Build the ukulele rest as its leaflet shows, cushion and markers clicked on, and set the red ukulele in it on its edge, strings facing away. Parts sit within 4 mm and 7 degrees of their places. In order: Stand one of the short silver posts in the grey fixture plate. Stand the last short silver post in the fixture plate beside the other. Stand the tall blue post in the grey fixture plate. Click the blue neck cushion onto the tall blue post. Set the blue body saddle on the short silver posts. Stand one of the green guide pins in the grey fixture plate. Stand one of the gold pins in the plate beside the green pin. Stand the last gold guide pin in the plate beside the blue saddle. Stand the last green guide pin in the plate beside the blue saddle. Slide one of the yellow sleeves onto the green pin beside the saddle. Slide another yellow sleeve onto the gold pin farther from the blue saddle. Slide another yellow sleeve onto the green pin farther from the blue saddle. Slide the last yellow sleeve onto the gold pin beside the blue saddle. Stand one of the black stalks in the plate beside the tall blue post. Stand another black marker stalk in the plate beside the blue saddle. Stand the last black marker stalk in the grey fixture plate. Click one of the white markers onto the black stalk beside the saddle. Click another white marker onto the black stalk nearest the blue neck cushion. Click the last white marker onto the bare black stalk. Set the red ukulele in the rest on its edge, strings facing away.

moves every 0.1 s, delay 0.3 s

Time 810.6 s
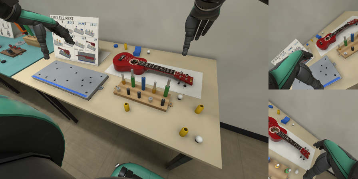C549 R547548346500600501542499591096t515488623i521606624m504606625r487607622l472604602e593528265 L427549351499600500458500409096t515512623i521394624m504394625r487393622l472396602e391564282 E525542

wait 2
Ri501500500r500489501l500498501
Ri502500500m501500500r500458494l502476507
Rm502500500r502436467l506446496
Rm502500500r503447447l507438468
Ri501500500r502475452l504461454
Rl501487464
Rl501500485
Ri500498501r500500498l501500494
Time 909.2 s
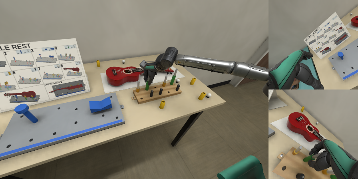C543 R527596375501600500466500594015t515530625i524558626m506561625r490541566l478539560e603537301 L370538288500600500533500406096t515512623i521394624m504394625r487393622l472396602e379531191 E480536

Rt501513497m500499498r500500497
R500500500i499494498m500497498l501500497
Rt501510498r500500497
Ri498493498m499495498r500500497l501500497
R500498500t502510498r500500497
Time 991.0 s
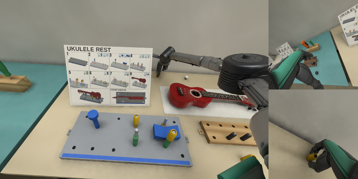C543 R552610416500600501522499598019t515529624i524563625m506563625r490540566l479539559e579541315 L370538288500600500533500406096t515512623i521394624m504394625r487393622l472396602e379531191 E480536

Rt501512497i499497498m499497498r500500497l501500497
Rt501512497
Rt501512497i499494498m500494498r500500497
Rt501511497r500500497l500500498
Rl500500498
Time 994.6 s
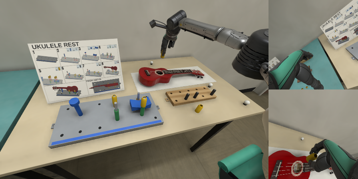C543 R552570416500600501522499598016t515530624i524561626m507562625r490543556l478542551e580526317 L370538288500600500533500406096t515512623i521394624m504394625r487393622l472396602e379531191 E480536

hold
hold
hold
Rt502511497m499494497
hold
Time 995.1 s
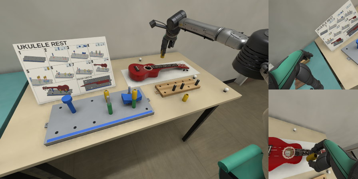C543 R552571415500600501522499598016t515530624i524561626m507562625r490543556l478542551e582526313 L370538288500600500533500406096t515512623i521394624m504394625r487393622l472396602e379531190 E480536

hold
hold
R493500492500499500500
R484499481500498500500
R476497470500496500500
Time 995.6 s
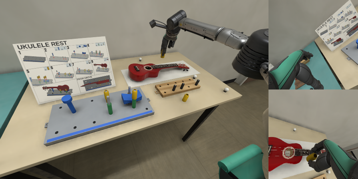C543 R552571416500600501522499598016t515530624i524561626m506561625r490543556l478542551e582526313 L370538288500600500533500406096t515512623i521394624m504394625r487393622l472396602e379531191 E480536

R470497463500494500500
R467498460499493500500
R465498459499493500500
R465498459499492500500
R466498459499491500500
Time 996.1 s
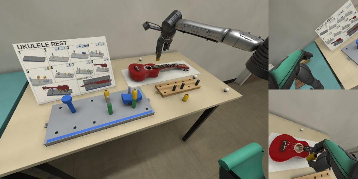C543 R538570400501600501514499599016t515530624i524561626m506561625r490543556l478542551e590525309 L370538288500600500533500406096t515512623i521394624m504394625r487393622l472396602e379531191 E480536

R466498459499491501500
R465498458499491501500t500511497m500495498e500493499
R465498458499491500500e498493500
R465498459499491500500
R465498460499491500500
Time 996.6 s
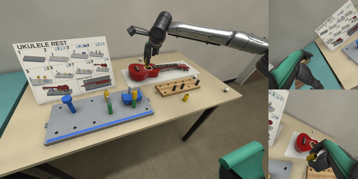C543 R517569375500600501496499600016t515530624i524561626m506561625r490543556l478542551e593523307 L369538288500600500533500406096t515512623i521394624m504394625r487393622l472396602e379531191 E480536

R465497460499491500500
R466498459499491500500
R466498459499491500500
R466499459499492500500
R466500459499493500500e477492509
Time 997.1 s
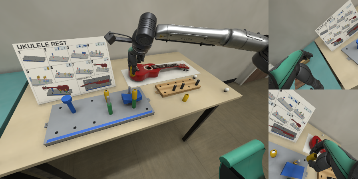C543 R500568355500600501481499598016t515530624i524561626m506561625r490543556l478542551e588521309 L370538288500600500533500406096t515512623i521394624m504394625r487393622l472396602e379531191 E480536

R467503461499493500500e475491507
R470506464499494500500
R479512474500496500500
R488514485500498501500
R495510494
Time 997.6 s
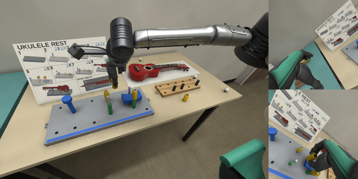C543 R481570334501600500468500595016t515530624i524561626m506561625r490543556l478542551e575517314 L370538288500600500533500406096t515512623i521394624m504394625r487393622l472396602e379531191 E480536

hold
R500500500500499500500
hold
hold
hold
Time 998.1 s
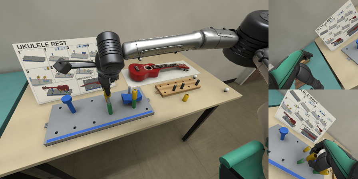C543 R478574330500600500466500594016t515530624i524561626m506561625r490543556l478542551e572518315 L370538288500600500533500406096t515512623i521394624m504394625r487393622l472396602e379531191 E480536

R500499500500500502500
R500500499501500503500
R500502499501500503500
R500504499
R500505500
R500505500
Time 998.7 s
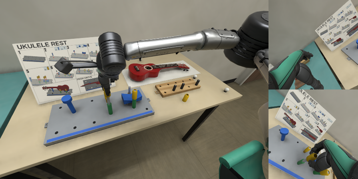C543 R478574330497600501466498594016t515530624i524561626m506561625r490543556l478542551e573519315 L370538288500600500533500406096t515512623i521394624m504394625r487393622l472396602e379531191 E480536

R500505500
R500505500
R500505500
R500505500
R500505500
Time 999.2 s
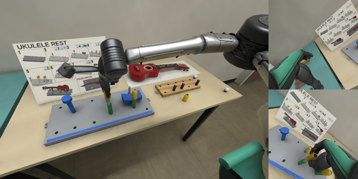C543 R478577330496600501466498594016t515530624i524561626m506561625r490543556l478542551e573521315 L370538288500600500533500406096t515512623i521394624m504394625r487393622l472396602e379531191 E480536

R500505500
R500505500
R500505500t499510498i499494498m500496499
R500505500
R500505500
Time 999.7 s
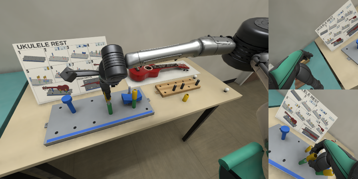C543 R478580330496600501466498594016t515530624i524561626m506561625r490543556l478542551e573522316 L370538288500600500533500406096t515512623i521394624m504394625r487393622l472396602e379531191 E480536

R500504501
R500504501t502511497m500495498
R500505500
R500505500
R500505500
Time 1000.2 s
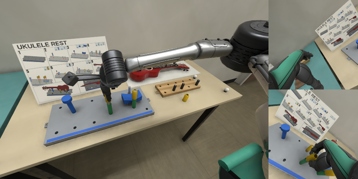C543 R477582331496600501466498594016t513530624i524561625m506562625r490543556l478542551e573523316 L370538288500600500533500406096t515512623i521394624m504394625r487393622l472396602e379531191 E480536

R500505500
R500505500
R500505500
R500505500
R500504500
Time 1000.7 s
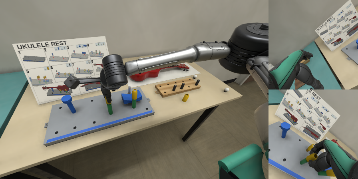C543 R477585331497600501466498594016t513530624i524561625m506562625r490543556l478542551e572524316 L370538288500600500533500406096t515512623i521394624m504394625r487393622l472396602e379531191 E480536

R500503500
Rt503511497
hold
hold
Rt501505499i499497499m500497499
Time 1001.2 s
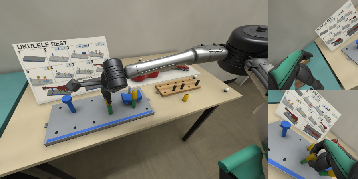C543 R477587331496600501466498594016t514530624i524561625m506562625r490543556l478542551e572525316 L370538288500600500533500406096t515512623i521394624m504394625r487393622l472396602e379531191 E480536

R501500500t499500500i500499500m500500501
Rt500499500i500501500m500501500
R500498500t500499500i500502500m500502500
R500489500t500498500i500503500m500503500
R501478501t500498500i500503500m500503500
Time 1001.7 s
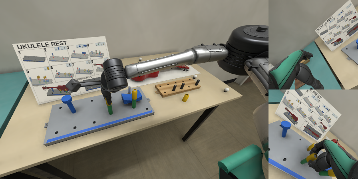C543 R477587331496600501466498594019t514528625i524562625m506562626r490543556l478542551e572525316 L370538288500600500533500406096t515512623i521394624m504394625r487393622l472396602e379531191 E480536

R507469502500501500500t500492500i500509500m500509500r500498504l501498502
R515465504500501499500t501488500i500513500m500513500l500499502
R531474508500501499500t501491500r500498507l500499504
R545488512499502499500r500500504l500499503e545499482
R552500514499502500500r500500504l501497504e549506477
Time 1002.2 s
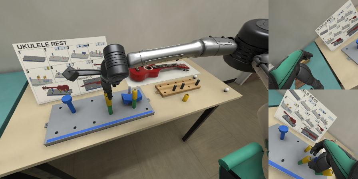C543 R481575332497600501467498594035t514521625i524571625m506571626r490542558l479541552e576521314 L370538288500600500533500406096t515512623i521394624m504394625r487393622l472396602e379531191 E480536

R553506514500502500500l501498503
R552509514500503499500r500500502l500499504
R551509515500503499500r500500502
R552510514499503499500
R552510513499503499500r500499501
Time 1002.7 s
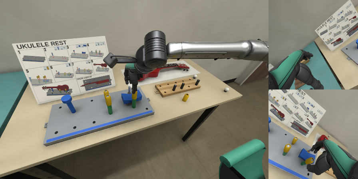C543 R507574339497600501471498596046t515516625i524577625m506578626r490541564l479539558e601525301 L370537288500600500533500406096t515512623i521394624m504394625r487393622l472396602e379531191 E480536

R552510514500503499500r500499501
R552510515500503499500
R552510514500502499500
R551509514500502499500
R552509514500503499500
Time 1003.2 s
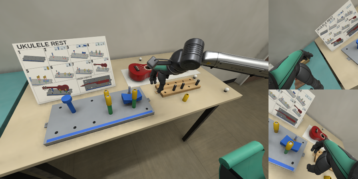C543 R536580346498600500476500597046t515516625i524577625m506578626r490540566l478539559e618534281 L370537288500600500533500406096t515512623i521394624m504394625r487393622l472396602e379531191 E480536

R552510515500503499500
R551512514500503499500e507509476 Le500499500
R550514514e505510479
R545521513500502500500
R538528510500502500500
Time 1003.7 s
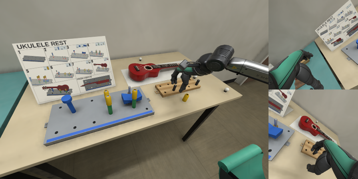C543 R565586354500600500481500598046t515516625i524577625m506578626r490540566l478539559e625538265 L370538288500600500533500406096t515512623i521394624m504394625r487393622l472396602e379531191 E480536

R524528506
R511523503500501499500
R504513501
hold
hold
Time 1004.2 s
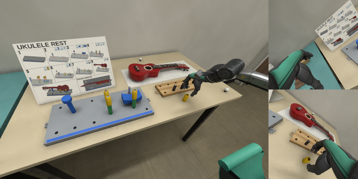C543 R582599358500600499483501599046t515516625i524577625m506578626r490540566l478539559e626540260 L370538288500600500533500406096t515512623i521394624m504394625r487393622l472396602e379531191 E480536

hold
R499508500501500501500t500505500i500495500m500494500
R500516500
R500518500t500505500i500495500m500494500
R500515500t500505500i500495500m500494500
R500508500t500504500i500495500m500494500
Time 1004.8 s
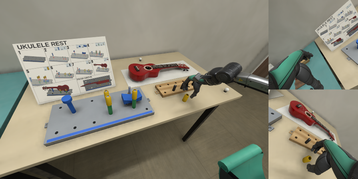C543 R582603359500600500483500599039t515519625i524573625m506573626r490540566l478539559e626540261 L370538288500600500533500406096t515512623i521394624m504394625r487393622l472396602e379531191 E480536

R500503499t500505500i500495500m500494500
Rt500505500i500495500m500494500
Rt500505500i500495500m500494500
Rt500505500i500494500m500494500
Rt500505500i500494500m500498499
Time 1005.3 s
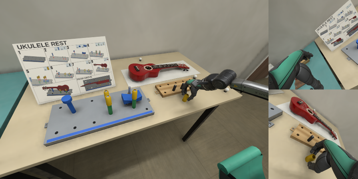C543 R582608358500600500483500599026t515525625i524567625m506566626r490540566l478539559e625539261 L370538288500600500533500406096t515512623i521394624m504394625r487393622l472396602e379531191 E480536

Rt500500499i500494500m500499499
Rt500504499i499499500m500497499
Rt501508498i499498499m500494498r500500499l501500499
Rt501512497i499497498m500494498r500500497l501501497
hold
